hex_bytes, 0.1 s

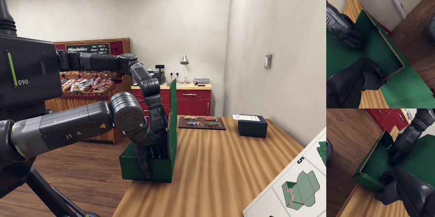R -45 306 445, 15 98 -15, 26 11 96, 21, tips 16 26 124, 21 61 125, 4 63 125, -12 85 121, -27 75 109. L -7 305 651, 31 89 34, -1 -35 93, 27, tips 24 -41 123, 21 -54 121, 2 -113 123, -12 -94 122, -28 -71 109. Base. Camera 1189, 0 25 97, 100 2 0

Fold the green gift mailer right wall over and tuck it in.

7FB7FB7E8800800800EF07F57FB80C80080080080080C8008008008008008008008047FB8017E2800807E0A800800800800800800800800800800800800800800800800800800
